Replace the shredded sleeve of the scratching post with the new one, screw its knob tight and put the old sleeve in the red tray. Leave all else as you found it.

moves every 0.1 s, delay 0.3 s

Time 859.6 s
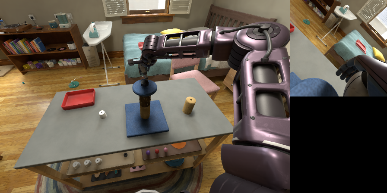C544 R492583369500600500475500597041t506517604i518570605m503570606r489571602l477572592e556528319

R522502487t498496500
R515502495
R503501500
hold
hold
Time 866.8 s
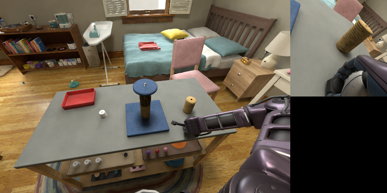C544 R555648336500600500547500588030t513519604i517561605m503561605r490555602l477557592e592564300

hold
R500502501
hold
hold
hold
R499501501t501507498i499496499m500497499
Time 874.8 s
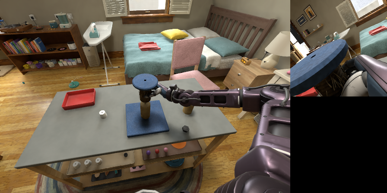C544 R498597358405531495495500600049t511509605i517571605m503571605r489570602l477568591e588559305

R500470504
R500471504r500499500
R500470504t503510500i500494500m500496500l500498500
R498469503
R489471499500499499500
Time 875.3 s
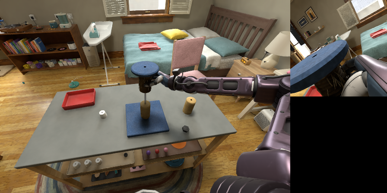C544 R498580358405531495494500600048t512510604i517571605m503570605r489569602l477568591e590549303

R479477493500497499500t503509499m500496499e496472494
R465489486500495500500
R455502482500493500500r500498500
R452512481500493500500
R453520480500493500500
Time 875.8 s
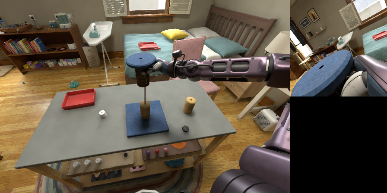C544 R494564356405531493492500600047t513510605i517570606m503570606r489570602l477566591e587535302

R457525481500494500500
R459530482500495500500t500509499
R461534483500496500500
R462537484500497500500
R465539485500497500500
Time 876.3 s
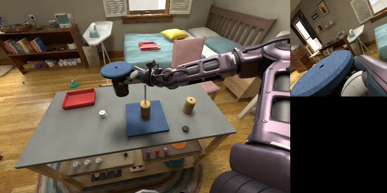C544 R470570344407531481480500598047t514510605i517570606m503569605r489569602l477566591e571532314

R467542485500497500500
R468543486
R469544487500498500500
R470546487500498500500
R471547488
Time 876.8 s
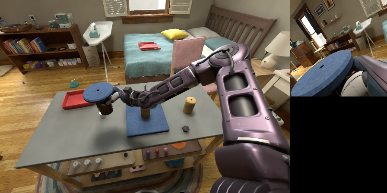C544 R451590334408531475474500597047t513510604i517570606m503569605r489569602l477566591e551543325

R472547488500499500500
R474547489500499500500t500510499i501496500m501497500
R479547491500499500500
R484545494
R490538497
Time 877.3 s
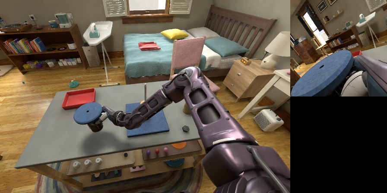C544 R436614327409531473471500596047t513510604i517570606m503569605r489569602l477566591e532563328

R495529500
R498517501
hold
Rt496510499
hold
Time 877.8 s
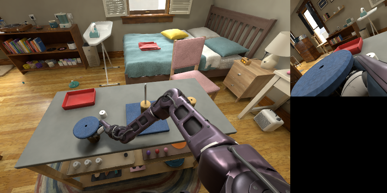C544 R429634323409530472470499595047t513510604i518570606m504570606r489569602l477566591e523580323

hold
R498506501500499500500
R499506501501499501500
R499506501t495510499
hold
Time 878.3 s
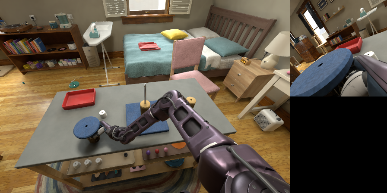C544 R429635323409530472470499596047t515510604i519570606m504569606r489569602l477566591e522581323

hold
R498506502t497505500i500498500m500499500r500499500
R499506502t501500500i500499500m500499500r500499500
Rt500498500i500502500m500502500r500502500l500502500
R501504502t500496500i500505500m500505500r500505500l500505500
R511503505t498490500i500511500m500511500r500512500l500512499
R523501509t497485499i499512500m500514500r500515500l500515497
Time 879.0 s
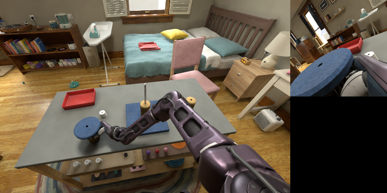C544 R429635323409529472470498595049t516508605i519570606m504570606r489569602l477566591e523582323

R535500512t498489500i499509500e541496503
R544499512500501500500t498495500l500506497
R549494506500504500500m499501499
R550489499499506499500
R549486494499508498500
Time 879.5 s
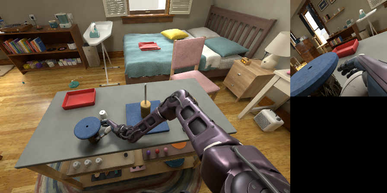C544 R439635326409530472470498595078t514494604i518584606m504584606r489584603l477582589e533581324

R548484491499509498500e556487486
R549484492499509499500
R549485493500509499500
R550486495500510498500e556487470
R550487496499510498500e559489460
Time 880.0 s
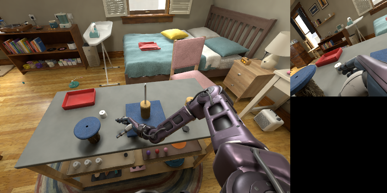C544 R466628325407532483482500598079t513493604i518585606m503585605r489586603l477582589e559575321

R551489498499510498500e559490451
R551491501499510498500e551488448
R550493503499510498500e546485445
R550494505499511498500e540483443
R551495508500511498500
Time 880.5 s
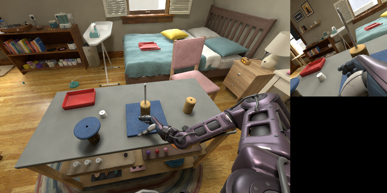C544 R494620323406535501502501600079t513493604i518585606m503585605r489586603l477582589e586569305

R550496510500511498500
R550499512499511498500
R549501515499511498500
R549502517499511498500
R548503519499511497500
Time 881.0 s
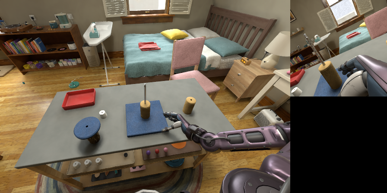C544 R523616327410538520522501598079t513493604i518585606m503585605r489586603l477582589e604560281

R546505521499511497500
R546507523500511498500
R544509525500511498500e504497485
R543510526499511498500e502499489
R542511528499511498500e501499496
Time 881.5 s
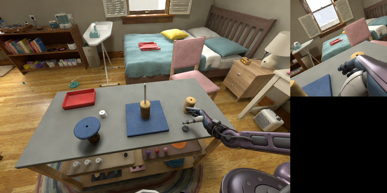C544 R550617336417542537541502591079t513493604i518585606m503585605r489586603l477582589e608555268

R538513529499510497500e500501503
R528516532500509497500e496504510
R516519533500508498500
R500517527
R489514518
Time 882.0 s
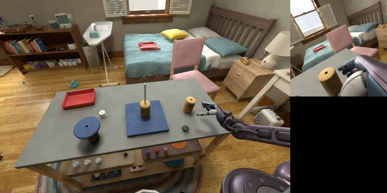C544 R576622352428546552559501581079t513493604i518585606m503585605r489586603l477582589e606557273

R490509509
hold
R498501501
R498501501
hold
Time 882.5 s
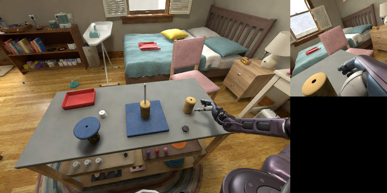C544 R576629362431547556563500578079t513493604i518585606m503585605r489586603l477582589e603561282

hold
hold
R498501501
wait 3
R492506506
R486510511
R484512513
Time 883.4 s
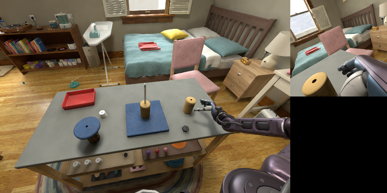C544 R576629362432547556563500577079t513493604i518585606m503585605r489586603l477582589e603561282

R484512514
R484511513
R486510511
R492506507
R497503503
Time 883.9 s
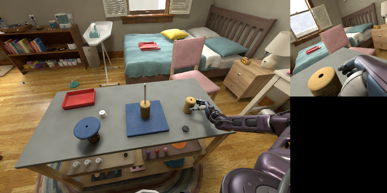C544 R570633367431546556563500578079t513493604i518585606m503585605r489586603l477582589e599564289

hold
hold
hold
hold
hold
R500501501
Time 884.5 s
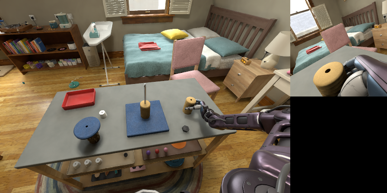C544 R566635370432547556563500577079t513493604i518585606m503585605r489586603l477582589e596566293

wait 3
Rt500505500i500498499m500494500r500496500l500495502
R499502501
Rt500504500m500494501r500496500l500495502
Rt500504500m500494501r500496500l499495501
Rt500504500i500503498m500495500r500496500l499496500
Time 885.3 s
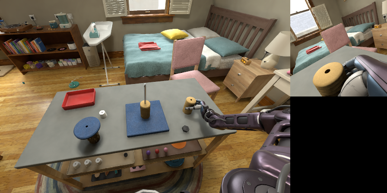C544 R567635370432547556563500577073t513496605i518582606m503582605r489584602l477579590e597566293

Rt500504500i500506498m500495500r500496500l499497500
Rt500504500i500508498m500495500r500496500l500500499
Rt500504500m500495500r500496500l499502498
Rt500504500m500501500r500496500
Rt500504500m500502500r500496500
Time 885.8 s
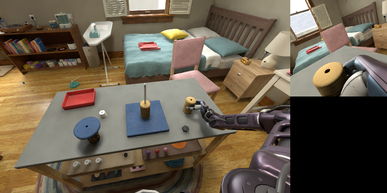C544 R567635370432547556563500577062t513502605i518581607m503574605r489577602l477568593e596566293

Rt500501500i500499500m500498500r500499500l500506499
Rt500506500i500496501m500496499r500501500
hold
Rt500507500i500497501m500496500r500500499
Rr500499500l500499500
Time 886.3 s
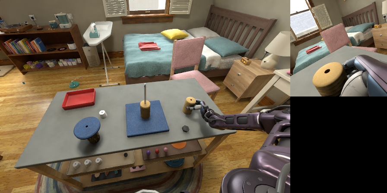C544 R567635370432547556563500577060t513506605i518585605m503572605r489573602l477575591e597566293

hold
Ri500499500m500495499
R499495501
R499485501
R494472502500498500500t500506500r500499500l500499500
R487462502500493500500
